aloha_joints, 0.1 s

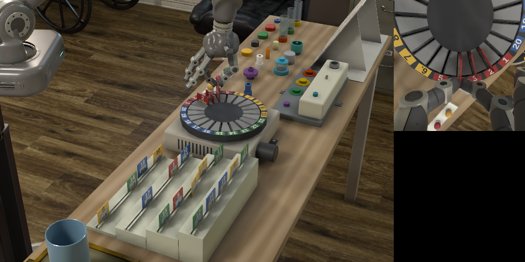R joints -45 55 -32 83 -131 -65 7, 618 253 155, -7 -3 -100, -97 -25 8, 0, tips 0 -11 175, 30 102 174, 0 10 177, -30 95 176. Torso joints 941. Base. Camera 678 -1537 1104, -6 84 -54, 100 7 0
[-0.786, 0.959, -0.555, 1.457, -2.279, -1.137, 0.128, 0.00, 0.000, -0.011, 0.175, 0.030, 0.102, 0.174, 0.000, 0.010, 0.177, -0.030, 0.095, 0.176, 0.941, 0.000, 0.000, 0.000]

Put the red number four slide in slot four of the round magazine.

[-0.784, 0.968, -0.552, 1.456, -2.277, -1.126, 0.120, 0.00, 0.000, -0.001, 0.171, 0.030, 0.108, 0.170, 0.000, -0.006, 0.170, -0.030, 0.095, 0.176, 0.941, 0.000, 0.000, 0.000]
